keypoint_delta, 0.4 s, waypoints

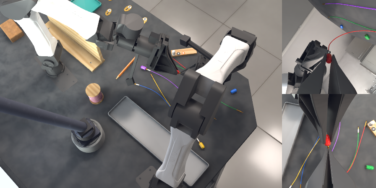R 44 953 551, -56 81 16, 29 2 96, 2. L 14 953 560, 90 33 -27, 11 43 90, 11. Camera 1073, -8 89 45, 100 9 0

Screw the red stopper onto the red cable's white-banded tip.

R500500500501500504498500496 L500501501507475494494521504
